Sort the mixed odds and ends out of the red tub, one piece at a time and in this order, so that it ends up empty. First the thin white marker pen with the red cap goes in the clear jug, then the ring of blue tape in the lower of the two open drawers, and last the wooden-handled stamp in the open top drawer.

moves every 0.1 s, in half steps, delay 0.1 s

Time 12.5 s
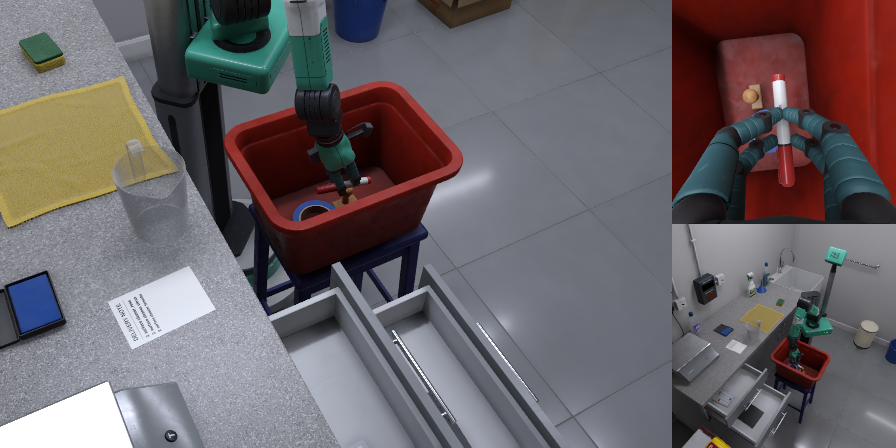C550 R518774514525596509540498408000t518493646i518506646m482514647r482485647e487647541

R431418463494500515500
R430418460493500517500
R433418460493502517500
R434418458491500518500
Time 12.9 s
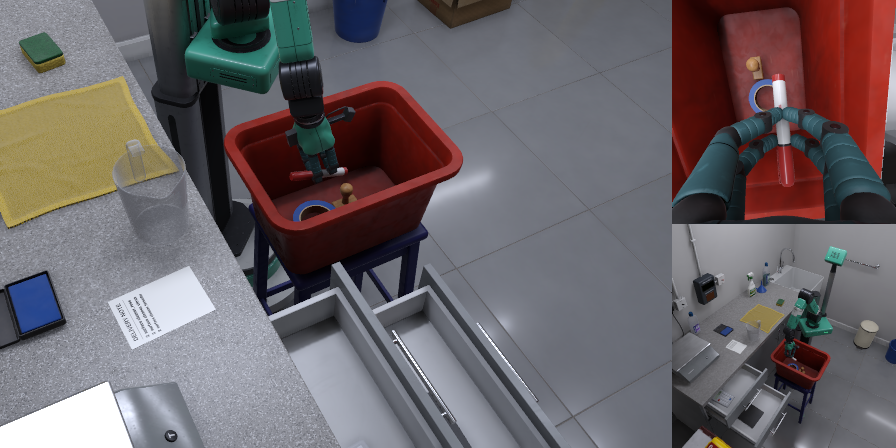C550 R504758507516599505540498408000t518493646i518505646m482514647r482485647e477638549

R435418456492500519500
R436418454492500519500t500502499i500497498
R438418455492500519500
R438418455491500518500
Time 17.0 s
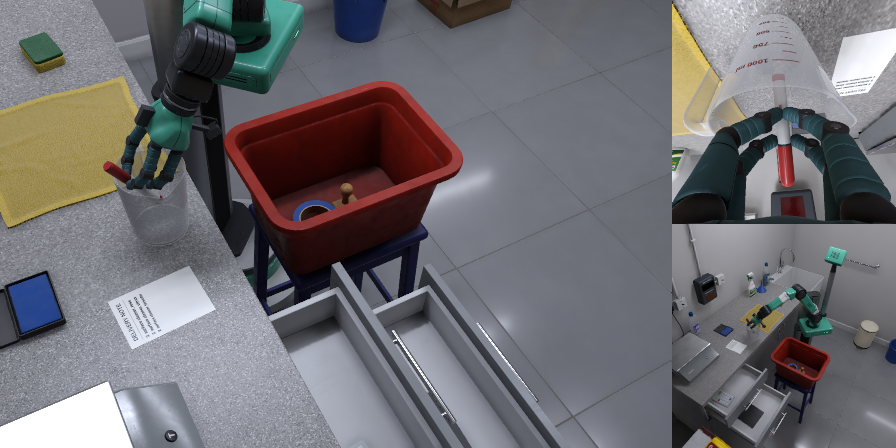C550 R430713454453583472543494410000t518492646i518506646m482514647r482485647e459640544

Rt500501500i500498499m500495498r500505498
Rt500495500i500505500m500499499r500501499
Rt500489501i500512501m500504500r500496500
Rt500488501i500514501m500506500r500495500
Rm500506500r500495500
Rm500503500
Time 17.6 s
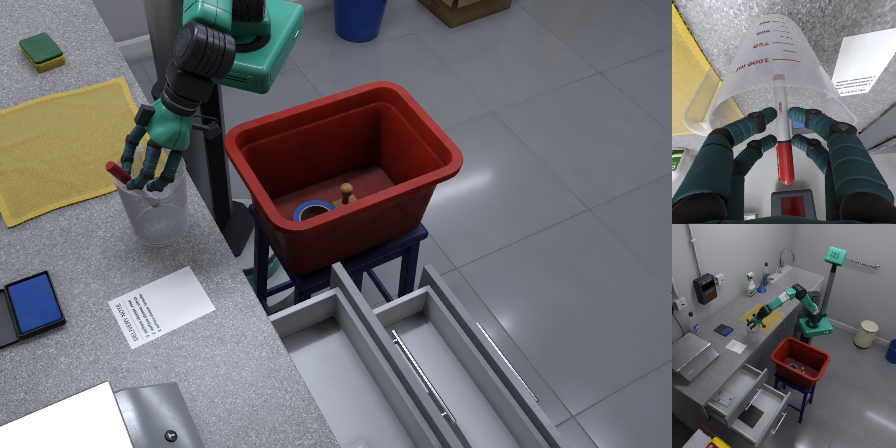C550 R430713454453584472543494410016t518483647i518515647m482517647r482482647e459640544

hold
hold
hold
hold
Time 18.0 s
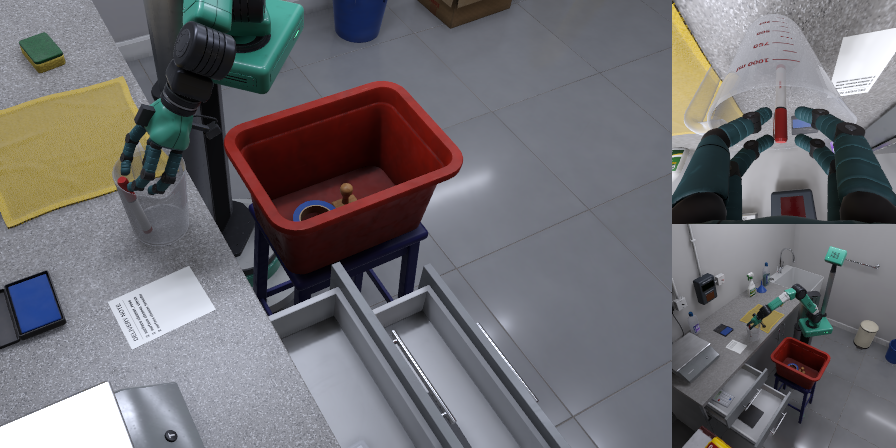C550 R430713454453583472543494410025t518480647i518520647m482520647r482479647e459640544

hold
R500484500
R502468501
R508448506
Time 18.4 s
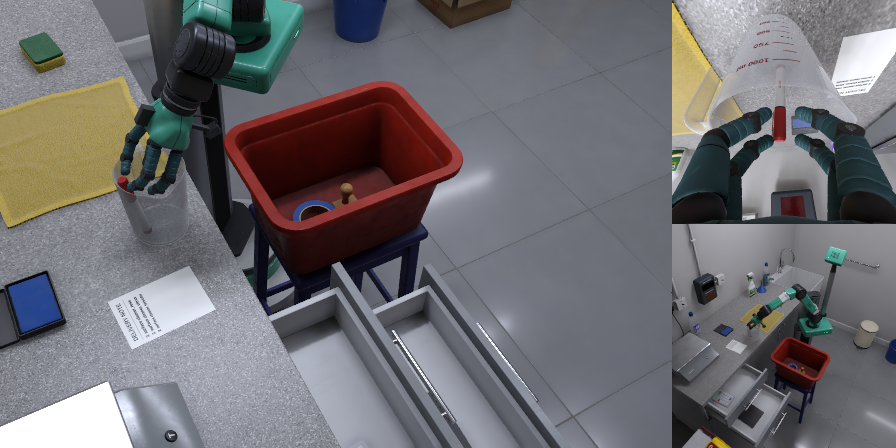C550 R430713454453584472543494410025t518480647i518520647m482520647r482479647e459639544

R518440517502500501500t500495500i500505500m500505500r500495500
R538442532503502499500t500492500i500509500m500509500r500492500
R554456547504502497500m500508500
R569484562504502497500
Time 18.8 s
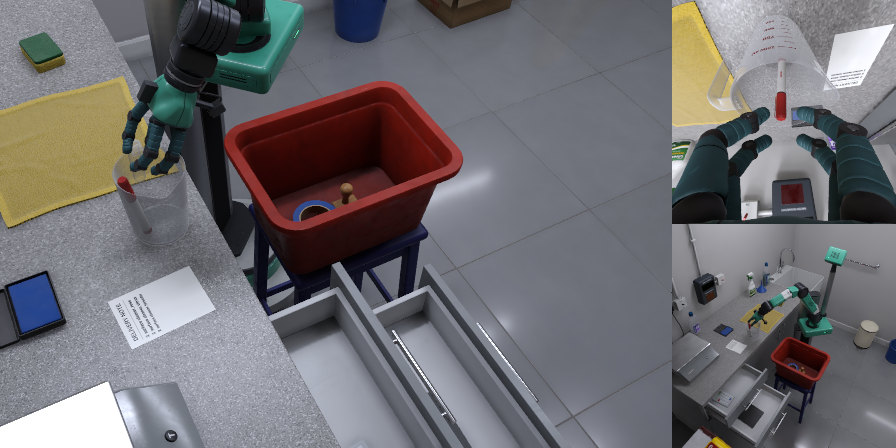C550 R434702457453584473543495410033t518475647i518524647m482524647r482476647e460636549

R578508574504502497500
R581534578505504496500
R577548576503504495500
R571564570503504495500
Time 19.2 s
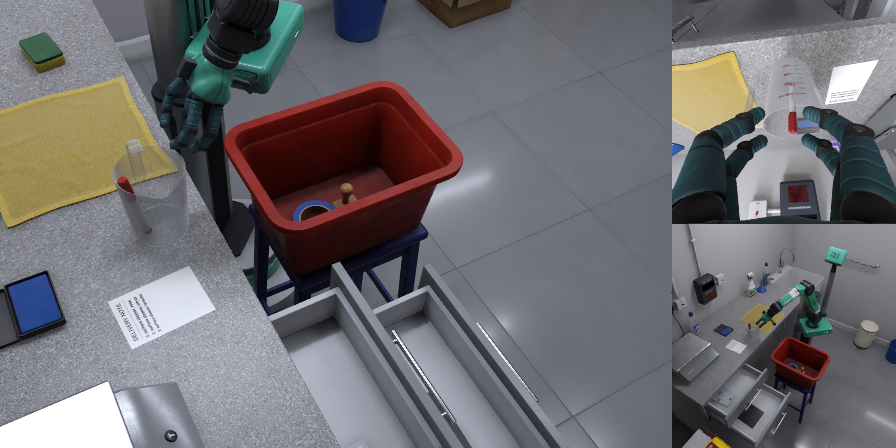C550 R448702471454585475542496409042t518472647i518529647m482529647r482471647e465631559

R566572567
R561582564505504496500
R556586560
R555590559505504496500
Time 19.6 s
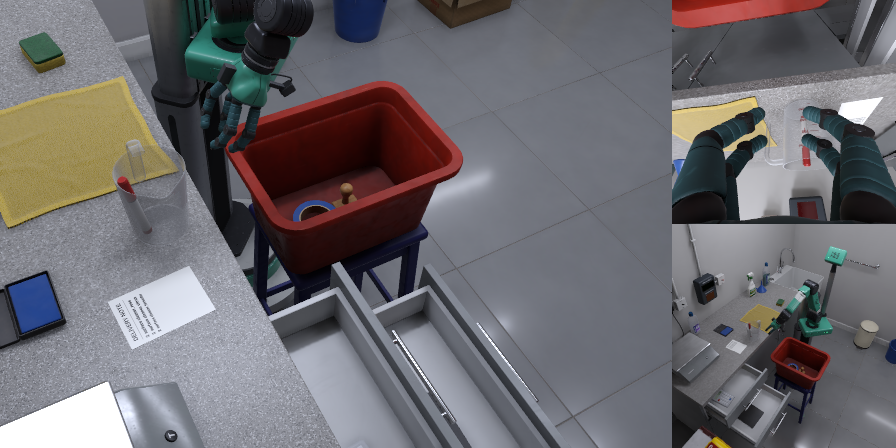C550 R461716484455587477539496408042t518472647i518529647m482529647r482471647e469629564

R554592556
R554594556504504497500
R552596555502504496500
R550596554503504495500
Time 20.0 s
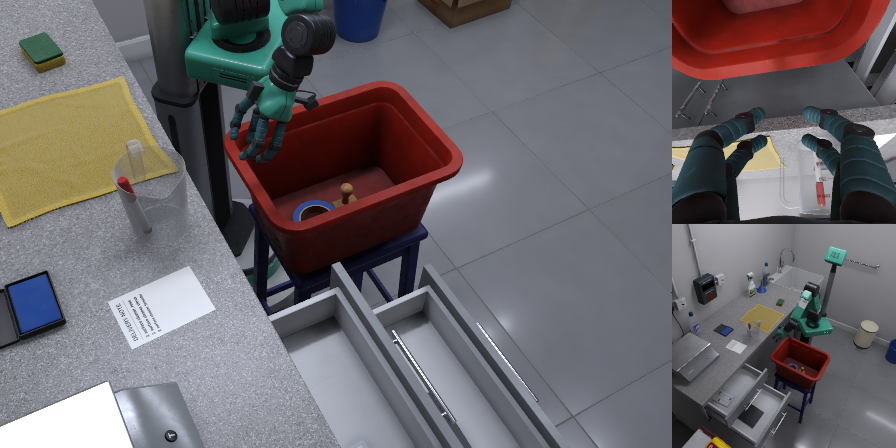C550 R472734496456588480537497407042t518472647i518529647m482529647r482471647e476631562

R549596556
R550596554505502496500
R549596553
R548596551502502496500
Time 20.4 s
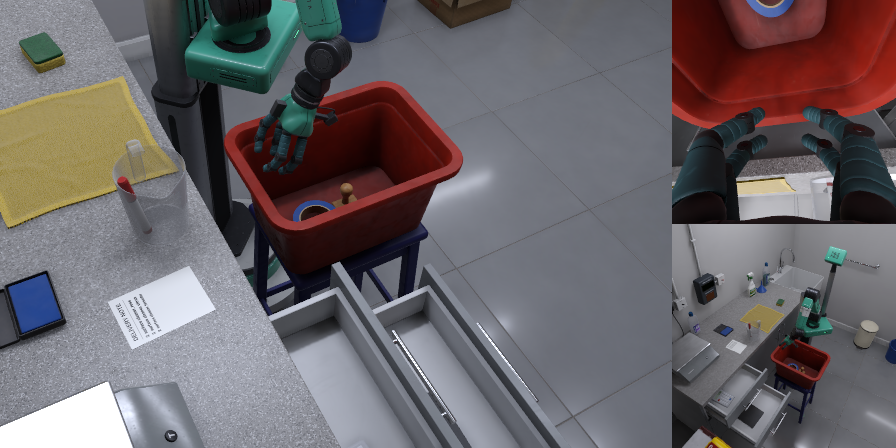C550 R482753507458589482535498406042t518472647i518529647m482529647r482471647e485636556

R547598552502504496500
R548598551503504495500
R546600550
R544602549502502496500
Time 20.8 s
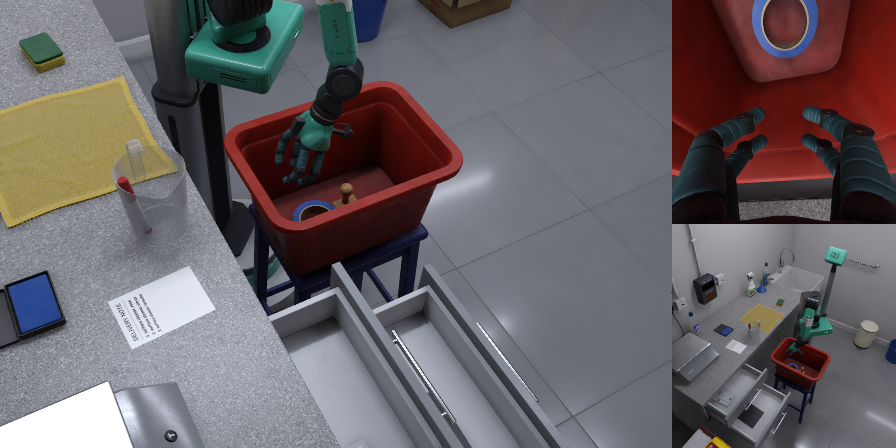C550 R492773517459590484533499406042t518472647i518529647m482529647r482471647e499646550

R541602547504502497500
R534600539
R529594531502502496500
R520576522
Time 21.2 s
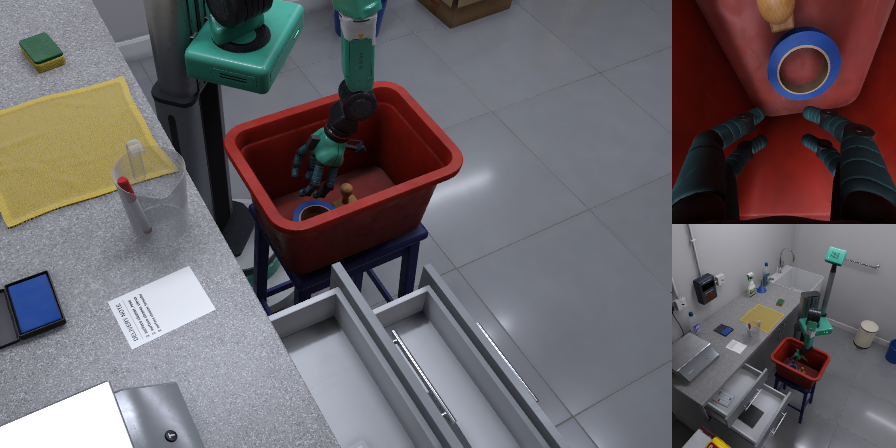C550 R500793527460591487532500405042t518472647i518529647m482529647r482471647e514662545

R511556513
R504530505501500498500
hold
hold
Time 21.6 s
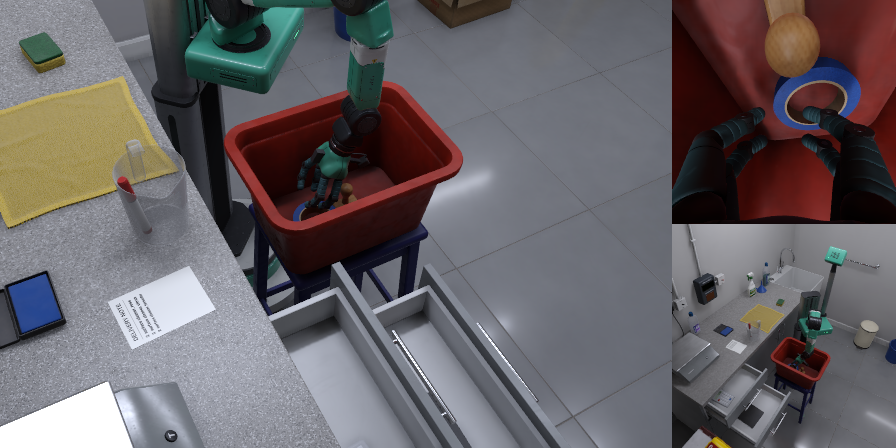C550 R502805530461591487531500405042t518472647i518529647m482529647r482471647e521673543

hold
hold
R500514500
R500528500
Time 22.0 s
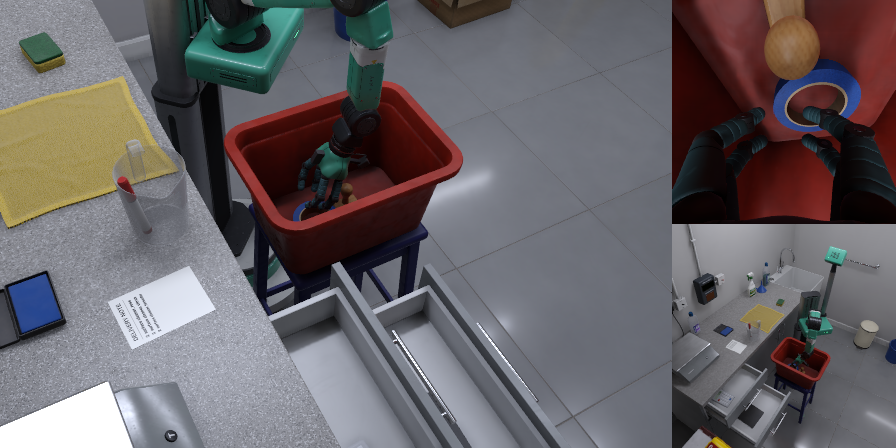C550 R503805530461591487531500405042t518472647i518529647m482529647r482471647e521672543

R502540501
R502540501
R500532500
R500520500
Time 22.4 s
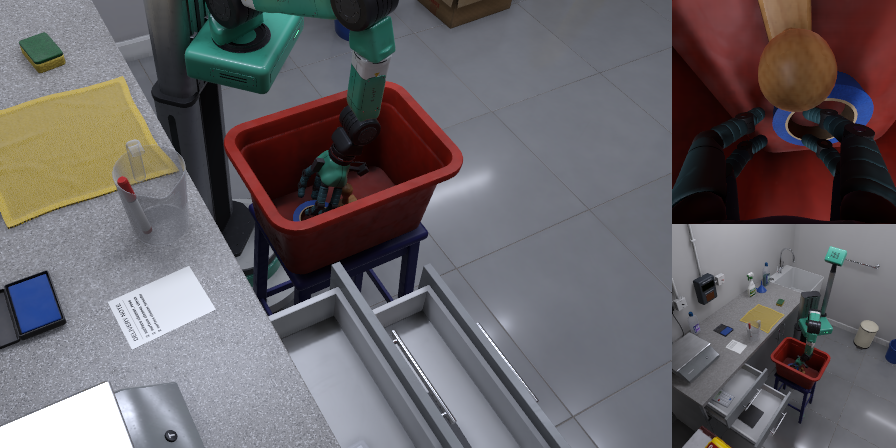C550 R503812530461591487531500405042t518472647i518529647m482529647r482471647e524679541

R500508500
hold
hold
Rt500513500i500488500m500488500r500512500
hold
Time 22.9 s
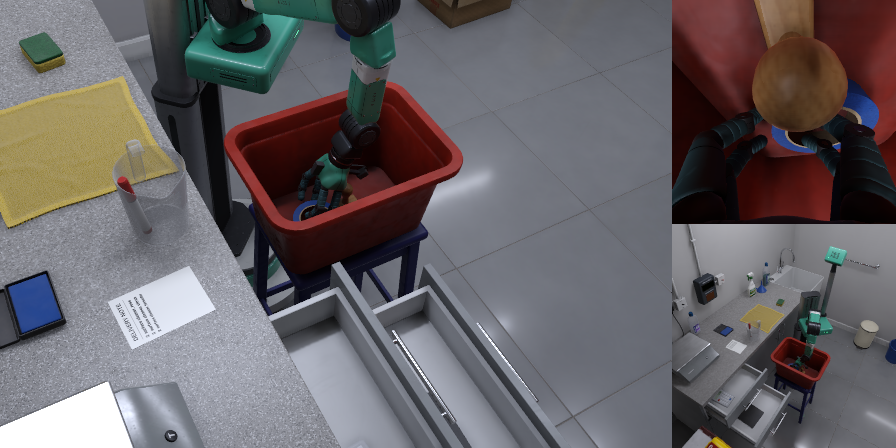C550 R503814530461591487531500405042t518472647i518529647m482529647r482471647e524681540

Rt500509500i500487500m500487500r500512500
Rt500504500i500494500m500494500r500506500
Rt500504499i500496499m500496499r500504499
Rt500508497i500492497m500492497r500508497
